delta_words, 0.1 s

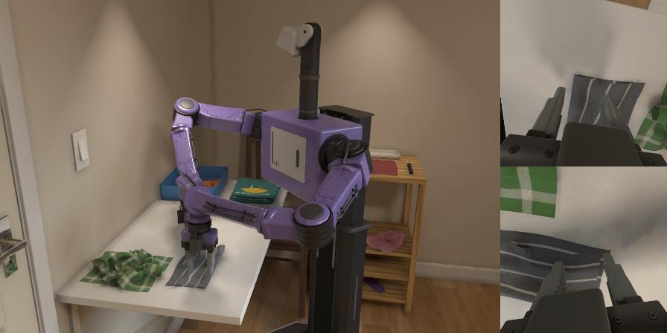R -193 709 1374, 0 100 0, -18 0 98, 54. L -145 688 1173, -1 100 0, -98 -1 20, 51. Base. Camera 1526, 0 31 95, 100 0 0

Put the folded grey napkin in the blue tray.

R right 9 up 6 away 1 ccw 11 L right 0 tipaway 0 B500500500
